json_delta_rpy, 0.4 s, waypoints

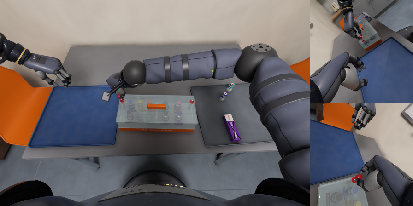R 475 146 880, 2 3 -100, 66 75 4, 3, tips 15 34 124, 16 60 125, 7 45 63, -10 42 56, -22 42 51. L 508 386 914, 0 0 -100, -7 100 0, 26, tips 15 -26 124, 24 -67 126, 7 -67 125, -10 -40 66, -21 -39 59. Base. Head -1 58. Camera 119 -1 1376, 53 0 -85, -1 -100 0

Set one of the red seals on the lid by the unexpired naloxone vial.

{"right": {"position": {"x": 1.2, "y": -3.3, "z": -14.0}, "rotation": {"roll": 0.5, "pitch": 0.5, "yaw": 0.0}, "grip": 0.01, "thumb": {"thumb_x": 1.9, "thumb_y": 17.4, "thumb_z": -6.6}, "index": {"index_x": 2.8, "index_y": -17.3, "index_z": -6.4}, "middle": {"middle_x": -0.1, "middle_y": -0.5, "middle_z": 0.6}, "ring": {"ring_x": -0.5, "ring_y": -0.5, "ring_z": 0.7}, "little": {"little_x": 0.4, "little_y": 0.0, "little_z": -0.1}}, "left": {"position": {"x": 0.0, "y": 0.3, "z": -0.3}, "grip": 0.28, "thumb": {"thumb_x": 0.1, "thumb_y": 0.6, "thumb_z": 0.1}, "index": {"index_x": 0.0, "index_y": -0.5, "index_z": 0.0}, "ring": {"ring_x": -0.1, "ring_y": 0.1, "ring_z": -0.7}, "little": {"little_x": -0.6, "little_y": 0.0, "little_z": 0.1}}, "head": {"pan": -0.1, "tilt": 0.0}}
